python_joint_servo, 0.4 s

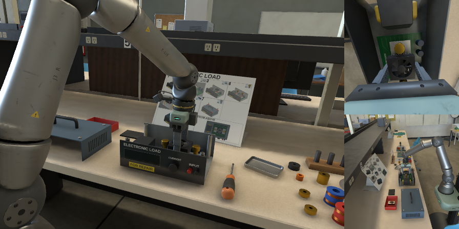R joints 18 16 -9 108 3 56 -117, 455 -200 76, 0 0 -100, 100 -2 0, 67. Torso joints 442. Base. Camera -194 -362 388, 91 28 -30, 31 -95 6
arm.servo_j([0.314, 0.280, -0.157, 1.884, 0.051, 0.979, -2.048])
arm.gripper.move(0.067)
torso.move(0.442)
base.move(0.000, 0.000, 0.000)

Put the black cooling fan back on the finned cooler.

arm.servo_j([0.315, 0.282, -0.157, 1.884, 0.051, 0.978, -2.048])
arm.gripper.move(0.082)
